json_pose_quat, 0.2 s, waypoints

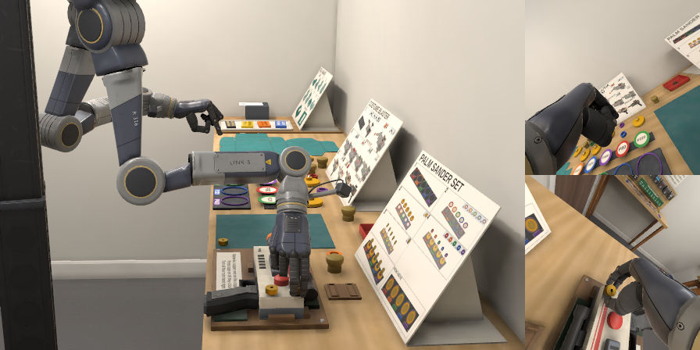R 394 -428 63, 0 0 -100, -34 -94 0, 20, tips 13 29 124, 23 65 126, 6 64 125, -11 43 56, -22 42 50. L 412 274 219, 62 -16 -76, -74 20 -64, 0, tips 21 -44 80, 17 -48 125, 6 -44 74, -10 -40 66, -22 -39 59. Base. Camera -35 -1525 614, 30 92 -27, 95 -30 1
{"right": {"position": [0.394, -0.428, 0.063], "rotation": [0.002, 0.985, -0.172, -0.001], "gripper": 0.020, "thumb": [0.013, 0.029, 0.124], "index": [0.023, 0.065, 0.126], "middle": [0.006, 0.064, 0.125], "ring": [-0.011, 0.043, 0.056], "little": [-0.022, 0.042, 0.050]}, "left": {"position": [0.412, 0.274, 0.219], "rotation": [0.211, -0.571, 0.746, -0.271], "gripper": 0.000, "thumb": [0.021, -0.044, 0.080], "index": [0.017, -0.048, 0.125], "middle": [0.006, -0.044, 0.074], "ring": [-0.010, -0.040, 0.066], "little": [-0.022, -0.039, 0.059]}, "base": [0.000, 0.000, 0.000]}

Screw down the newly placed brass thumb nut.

{"right": {"position": [0.392, -0.425, 0.063], "rotation": [-0.001, 0.978, 0.209, 0.000], "gripper": 0.032, "thumb": [0.014, 0.024, 0.124], "index": [0.023, 0.069, 0.126], "middle": [0.006, 0.071, 0.125], "ring": [-0.010, 0.041, 0.060], "little": [-0.022, 0.040, 0.054]}, "left": {"position": [0.410, 0.274, 0.220], "rotation": [0.211, -0.571, 0.746, -0.272], "thumb": [0.021, -0.044, 0.081], "index": [0.017, -0.048, 0.124], "middle": [0.006, -0.044, 0.075], "little": [-0.022, -0.039, 0.060]}}
